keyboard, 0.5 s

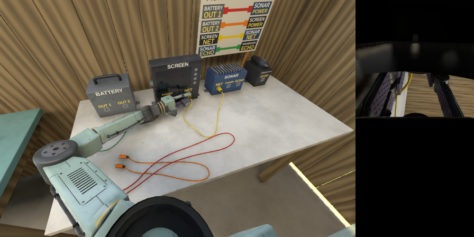R 54 475 607, 86 0 51, -1 -100 3, 31. Base. Head -17 47. Camera 1325, 0 73 69, 100 0 0

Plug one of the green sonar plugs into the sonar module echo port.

> a9 r2 s7 z2
